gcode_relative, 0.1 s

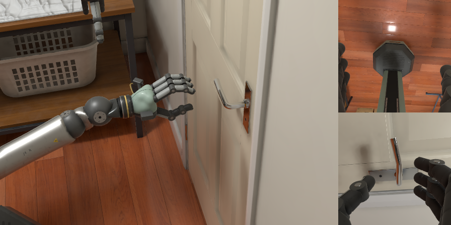R 755 -207 1016, 100 0 -1, 1 0 100, 54, tips 0 -37 145, 23 35 147, 0 35 147, -23 35 147. L 559 24 1138, 0 0 -100, 0 -100 0, 126, tips 0 76 145, 23 -74 147, 0 -74 147, -23 -74 147. Camera 506 -1315 1974, 13 73 -66, 98 -21 -4

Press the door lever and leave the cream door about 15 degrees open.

T1 G91 G1 X21.5 Y2.2 Z1.2 A0.0 B0.0 C0.0 S45.1
T1 M100 (thumb) 0.0 1.2 0.0
T1 M100 (index) 0.0 -1.2 0.0
T1 M100 (middle) 0.0 -1.2 0.0
T1 M100 (ring) 0.0 -1.2 0.0
